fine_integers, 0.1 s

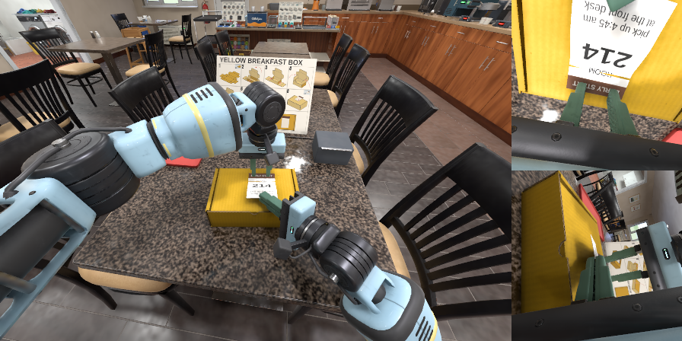R 501 -23 859, 75 64 -17, 21 1 98, 0. L 606 -15 848, 8 0 -100, 1 100 0, 30. Base. Head 0 44. Camera 224 0 1219, 72 0 -69, 0 -100 0
50123,-2288,85941,10103,18425,16525,14,60553,-1539,84821,159,30599,-45,3000,0,0,0,-5,7673

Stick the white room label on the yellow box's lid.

50023,-2289,86041,10101,18426,16524,1414,60573,-1503,84510,152,30601,36,3006,6,0,-3,-9,7675
